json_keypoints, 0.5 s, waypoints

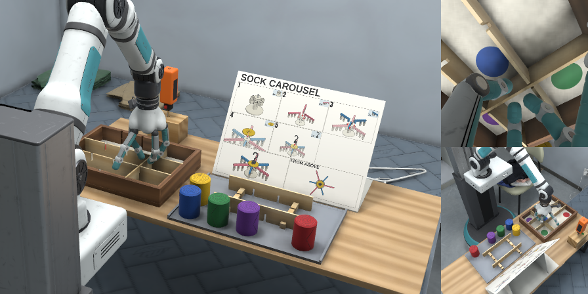R 609 67 394, -1 -2 -100, -5 -100 2, 20, tips 0 -18 147, 107 -35 134, 12 15 147, -10 14 147, -107 -35 134. Camera -841 -644 1257, 84 29 -46, 35 -93 6
{"arm": {"points": [610.1, 69.0, 514.5, 609.7, 87.2, 394.1, 607.9, 47.0, 394.8], "thumb": [0.0, -17.6, 146.8], "index": [106.7, -35.0, 133.8], "middle": [11.6, 15.3, 146.7], "ring": [-10.4, 14.3, 146.9], "little": [-107.2, -34.8, 133.6]}}

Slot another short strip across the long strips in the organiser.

{"arm": {"points": [561.1, 14.5, 578.6, 600.5, 32.5, 465.0, 589.8, -4.9, 462.0], "thumb": [0.0, -17.5, 146.8], "index": [114.0, -36.5, 128.0], "middle": [10.5, 14.2, 146.6], "ring": [-10.5, 14.3, 147.0], "little": [-113.1, -37.1, 129.0]}}
